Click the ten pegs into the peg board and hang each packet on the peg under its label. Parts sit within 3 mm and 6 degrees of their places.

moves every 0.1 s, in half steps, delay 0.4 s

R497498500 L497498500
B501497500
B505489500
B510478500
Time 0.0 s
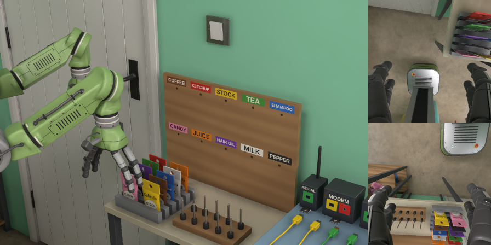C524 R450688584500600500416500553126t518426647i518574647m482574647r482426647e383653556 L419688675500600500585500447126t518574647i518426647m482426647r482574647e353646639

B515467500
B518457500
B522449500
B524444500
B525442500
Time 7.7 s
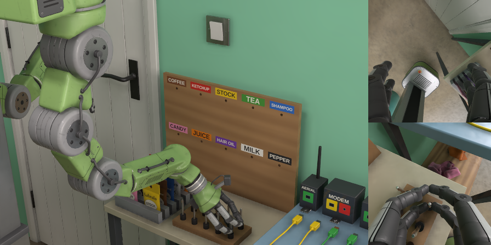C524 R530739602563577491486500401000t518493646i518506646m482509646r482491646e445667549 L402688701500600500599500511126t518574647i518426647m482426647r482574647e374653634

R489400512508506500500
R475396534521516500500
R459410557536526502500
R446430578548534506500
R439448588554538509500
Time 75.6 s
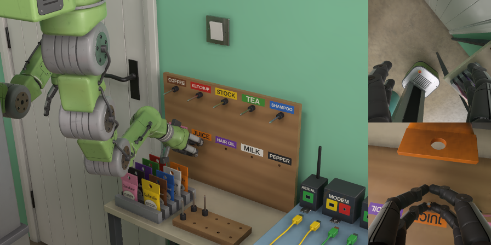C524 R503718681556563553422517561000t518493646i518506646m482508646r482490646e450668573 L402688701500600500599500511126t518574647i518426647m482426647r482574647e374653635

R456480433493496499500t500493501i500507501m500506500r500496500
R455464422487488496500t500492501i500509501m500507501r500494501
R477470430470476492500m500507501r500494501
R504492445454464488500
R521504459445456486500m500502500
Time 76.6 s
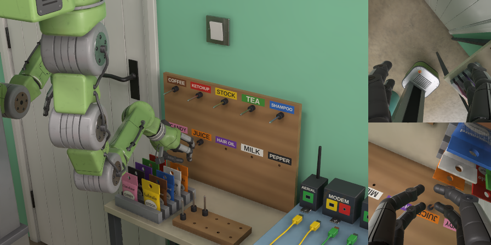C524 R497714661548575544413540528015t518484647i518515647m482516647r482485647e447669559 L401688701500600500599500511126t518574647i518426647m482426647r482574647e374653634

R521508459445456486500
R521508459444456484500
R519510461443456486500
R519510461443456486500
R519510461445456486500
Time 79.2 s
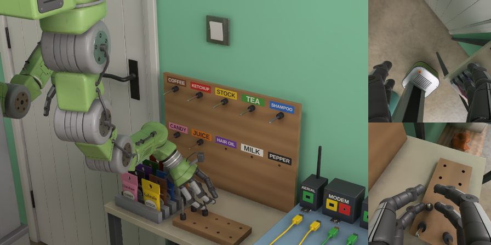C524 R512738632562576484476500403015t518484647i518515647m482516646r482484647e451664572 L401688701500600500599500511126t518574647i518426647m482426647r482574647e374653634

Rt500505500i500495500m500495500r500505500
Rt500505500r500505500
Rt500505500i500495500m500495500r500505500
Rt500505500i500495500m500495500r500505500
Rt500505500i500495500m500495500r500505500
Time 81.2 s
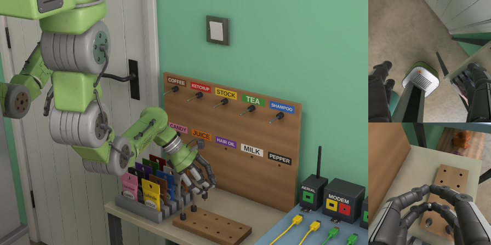C524 R513723634560579491466515407000t518494646i518507646m482509646r482491647e450664567 L401688701500600500599500511126t518574647i518426647m482426647r482574647e374653634

R501490523558538504500
R500492521558538504500
R501492523558538504500
R501494523558538504500
R501494523557538503500
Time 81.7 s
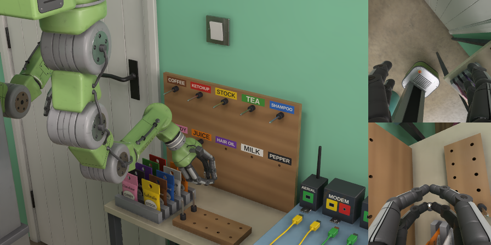C524 R513721641558581511438552441000t518494646i518507646m482509646r482491647e449667561 L401688701500600500599500511126t518574647i518426647m482426647r482574647e374653634

R500494521557538503500
R500492524558538504500
R500492524558538504500
R504492531557538506500
R510494536553534504500
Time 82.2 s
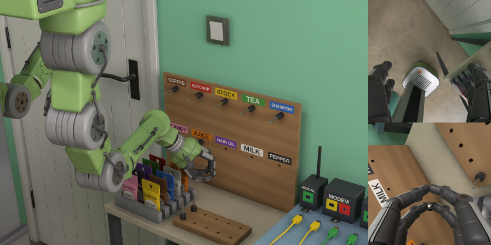C524 R514720648562572530425566496000t518494646i518507646m482509646r482491647e447669556 L401688701500600500599500511126t518574647i518426647m482426647r482574647e374653634

R520494540536524502500
R525496538518512500500
R518494525
R506496508
R500498497
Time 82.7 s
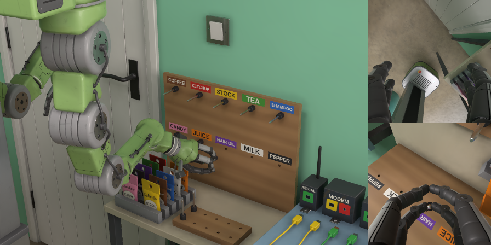C524 R515718656571557540430553549000t518494646i518507646m482509646r482491647e447670559 L401688701500600500599500511126t518574647i518426647m482426647r482574647e374653634

hold
hold
hold
R505500507
R509500511
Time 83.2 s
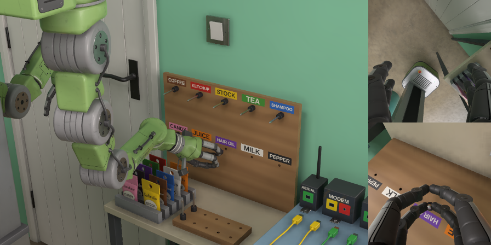C524 R519717661573556540432550553000t518494646i518507646m482509646r482491647e448670563 L401688701500600500599500511126t518574647i518426647m482426647r482574647e374653634

R511498512
R509500508
R508498510
R507500507
R508498510
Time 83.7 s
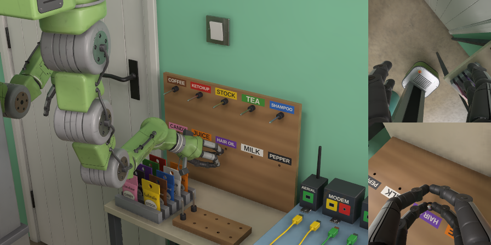C524 R520717662573556540432550553000t518494646i518507646m482509646r482491647e449669565 L401688701500600500599500511126t518574647i518426647m482426647r482574647e374653634

R511496512
R514496518
R517496523
R520492529
R523490534
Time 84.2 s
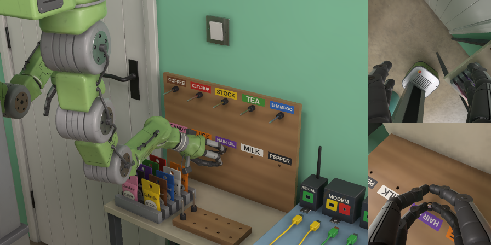C524 R522718664573556540432550553000t518494646i518507646m482509646r482491646e451669568 L401688701500600500599500511126t518574647i518426647m482426647r482574647e374653634

R520492529
hold
R514492518
R508494510
R501496501
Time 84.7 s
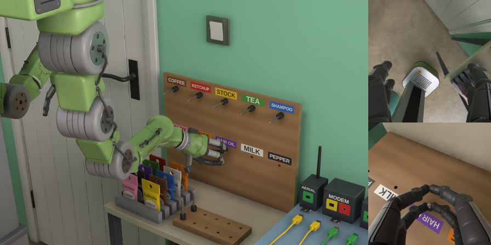C524 R523718666573556540432550553000t518494646i518507646m482509645r482490645e452668571 L401688700500600500599500511126t518574647i518426647m482426647r482574647e374653634

R496496496
R496496496
hold
hold
R483496480t500501500i500498499m500496499r500505499
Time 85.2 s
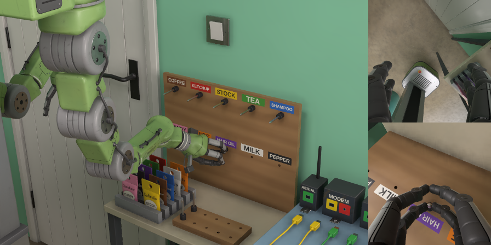C524 R523718666573556540432550553000t518494646i518507646m482509646r482491646e451668569 L402688701500600500599500511126t518574647i518426647m482426647r482574647e374653635

R468498458t500497500i500502500m500500499r500501499
R450502433494494497500t500493501i500507501m500505500r500495500
R444502422485486492500t500492501i500508501m500507501r500494500
R453502436471472487500r500494500
R471502458459460482500t500497500i500504500m500504500r500497500
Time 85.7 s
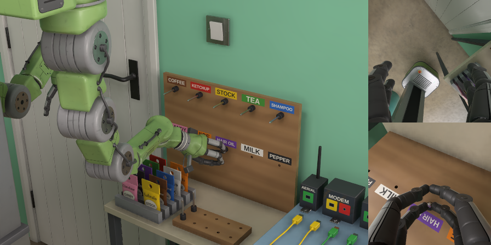C524 R521717664573555541432550553000t518493646i518507646m482509646r482491647e449669565 L402688701500600500599500511126t518574647i518426647m482426647r482574647e374653634

R483504471454454477500m500501500
R486506474452452476500
R483504474451452477500
R483500474451452477500
R482502473451452477500
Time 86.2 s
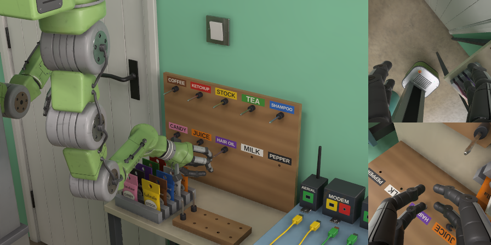C524 R510718650569558544429566525014t518485647i518515647m482515647r482484647e444671549 L401688701500600500599500511126t518574647i518426647m482426647r482574647e374653634

R482502473451452477500
R483502474452452478500
R483502474452452478500
R485502475452452476500
R482502475452452476500
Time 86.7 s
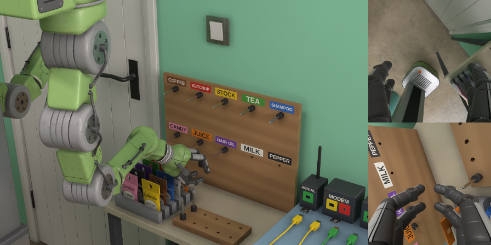C524 R506719644563563545444577471015t518485647i518515646m482515647r482484647e442670543 L401688701500600500599500511126t518574647i518426647m482426647r482574647e374653634

R482502475451452477500
R483502474452454478500
R483502474451452477500
R482502475451452477500
R483502477452452478500
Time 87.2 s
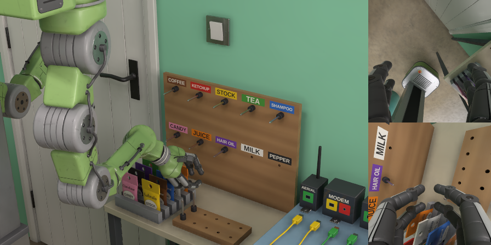C524 R501720637557570542486559420015t518485647i518515646m482515647r482484647e440667538 L402688701500600500599500511126t518574647i518426647m482426647r482574647e374653634

R483504477454456480500
R486502479462462482500
R489500485472472486500
R494498492485486492500
R496500496494496497500
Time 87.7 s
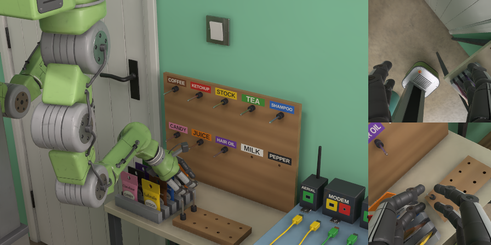C524 R497721631556576534531519407015t518485647i518515647m482515647r482484647e440665536 L401688701500600500599500511126t518574647i518426647m482426647r482574647e374653634

hold
hold
hold
hold
R501518499
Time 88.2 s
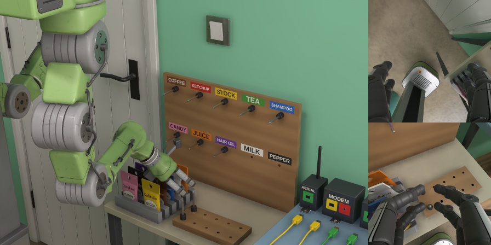C524 R495721629557577530547500412015t518485647i518515646m482515647r482484647e440665536 L401688701500600500599500511126t518574647i518426647m482426647r482574647e374653634

R501540499
R501558499
R501562499
R500560497
R500550497
R499528499
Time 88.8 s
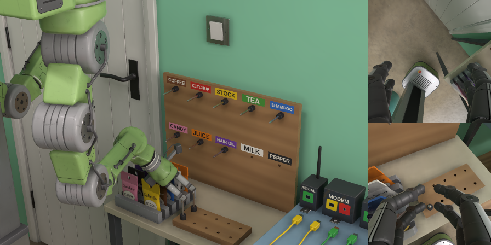C524 R496728629557577530547500412015t518485647i518515646m482515647r482484647e440666537 L401688701500600500599500511126t518574647i518426647m482426647r482574647e374653634

hold
R499500499
hold
hold
hold
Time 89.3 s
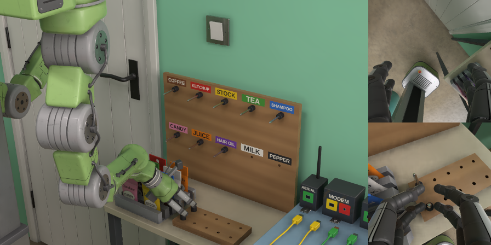C524 R496739629557576530547500412015t518485647i518515646m482515647r482484647e441668539 L402688701500600500599500511126t518574647i518426647m482426647r482574647e374653634

hold
R501500499
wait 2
R499498499
hold
Rt500505500i500495500m500495500r500505500
hold
Rt500505500m500494500r500505500
Rt500505500i500495500m500494500r500505500
Rt500505500i500495500m500494500r500505500
Rt500505500i500495500m500499500r500502500
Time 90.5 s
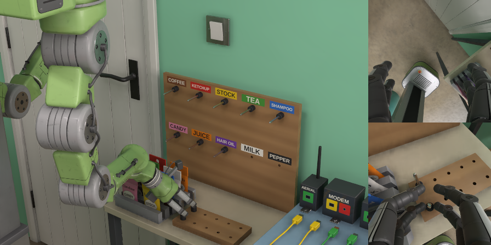C524 R496739629557577530547500412011t518487647i518514647m482514647r482486647e441668539 L401688701500600500599500511126t518574647i518426647m482426647r482574647e374653634

Rt500502500i500497500m500497499r500502499
Rt500503498i500495497m500492496r500507497
Rt500508496i500488494m500485493r500514494
Rt500513493i500482490m500478489r500521490
R500490500t500506497i500491496m500488495r500512495
R499470499t500502499i500497499m500494498r500506498
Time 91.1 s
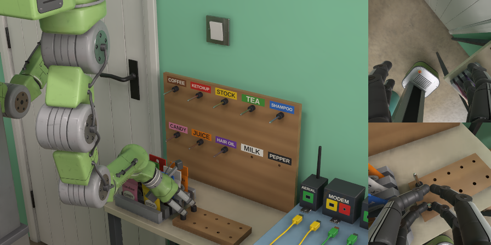C524 R496739629557577530547500412000t518494647i518508647m482509648r482490647e441668539 L401688701500600500599500511126t518574647i518426647m482426647r482574647e374653634

R499442499t500501499i500498499
R501414499t500501499
R507406501510508504500
R519418503525524511500
R530446506538538518500
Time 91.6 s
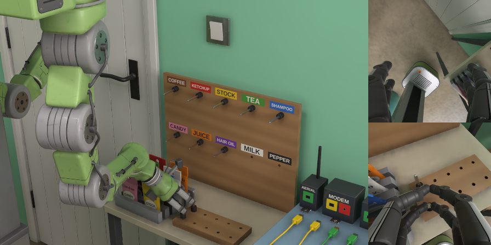C524 R496736629557577530547500412000t518495646i518506646m482508647r482491647e441667538 L402688701500600500599500511126t518574647i518426647m482426647r482574647e374653634

R536476508545544522500
R537496509548546522500
R536502508548548522500
R536498508548548522500
R534500507548546522500
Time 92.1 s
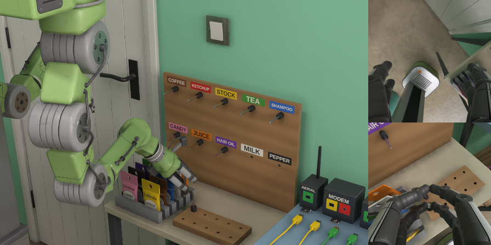C524 R500717630556575534529521407000t518494646i518507646m482508647r482490647e439665536 L401688701500600500599500511126t518574647i518426647m482426647r482574647e374653634

R536500508548546522500
R536502508548548522500
R534500510548548522500
R533502508548546522500
R533502508548546522500t500503499i500497499
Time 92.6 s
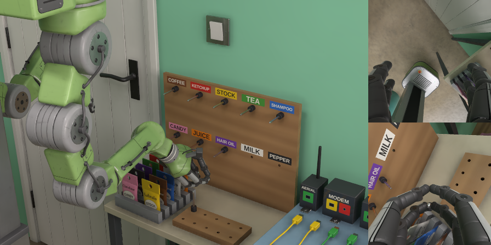C524 R509717633557571541488557419000t518494646i518507646m482508647r482490647e439667538 L402688701500600500599500511126t518574647i518426647m482426647r482574647e374653634

R536500508548548522500
R536500508548548522500
R536500508546546523500
R534500510548546522500
R534500510548548522500
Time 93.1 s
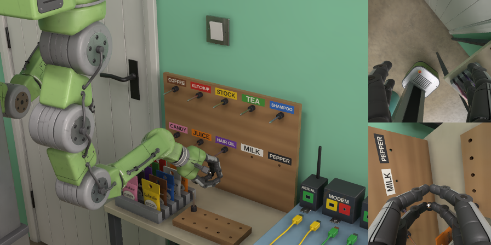C524 R518717635562564545449577461000t518494646i518507646m482508647r482490647e440669541 L402688701500600500599500511126t518574647i518426647m482426647r482574647e374653634

R535502512548546522500
R541498518548546522500
R542498528538538518500
R540496536522522512500
R528496531509508505500
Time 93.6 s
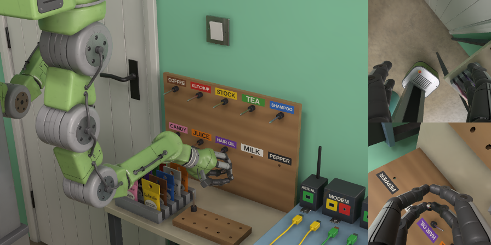C524 R527718638569558544430569519000t518494646i518507646m482508647r482490647e443671546 L402688701500600500599500511126t518574647i518426647m482426647r482574647e374653634

R514496515
hold
R498498496
hold
hold
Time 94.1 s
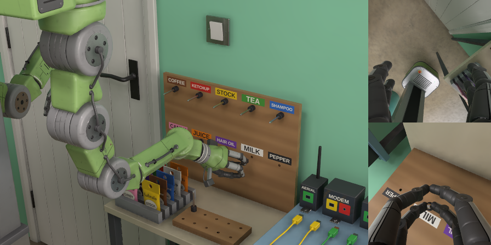C524 R538717646572556541432550553000t518494646i518507646m482508647r482490647e450670557 L402688701500600500599500511126t518574647i518426647m482426647r482574647e374653634

hold
R503500506
R508500510
R509500511
R508498510
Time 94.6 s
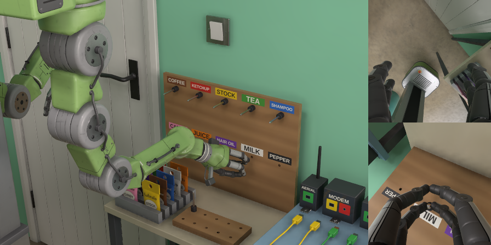C524 R538717646572556541432550553000t518494646i518507646m482508647r482490647e450670557 L401688701500600500599500511126t518574647i518426647m482426647r482574647e374653634

R506500508
R508498510
R509498511
R511496515
R514496521
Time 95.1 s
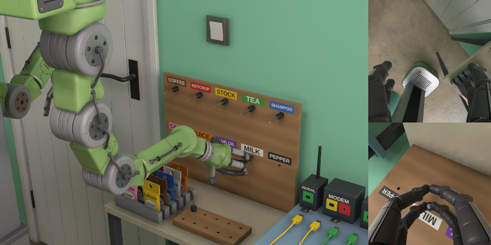C524 R540718648572556541431550553000t518494646i518507646m482508647r482490647e452670560 L402688701500600500599500511126t518574647i518426647m482426647r482574647e374653634

R517496523
R520492529501500499500
R524488536
R521490530r500507498
hold
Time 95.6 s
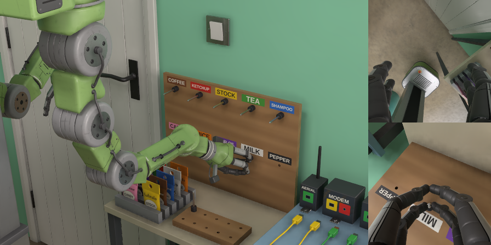C524 R541718650572556540432550553000t518494646i518507646m482508647r482490647e454669563 L401688700500600500599500511126t518574647i518426647m482426647r482574647e374653634

R517492520
R509494511
R503494503
R497496497
R497496497
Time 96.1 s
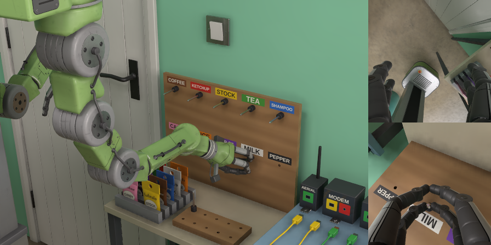C524 R542718651572556540432550554000t518494646i518507646m482508646r482489646e455669564 L401687700500600500599500511126t518574647i518426647m482426647r482574647e374653634

hold
hold
hold
hold
hold
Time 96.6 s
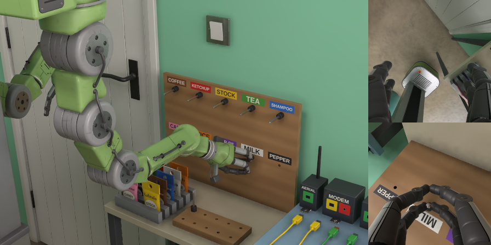C524 R542718651573556541432550553000t518494646i518507646m482507647r482489647e454669562 L402688701500600500599500511126t518574647i518426647m482426647r482574647e374653634

R485496478t500501499i500497499m500495498r500506498
R468492458t500497500i500502500m500500499r500501499
R449476437494494497500t500492500i500507500m500505499r500496499
R441460434487486494500t500491500i500508500m500507499r500494499
R450470454474472484500r500494500
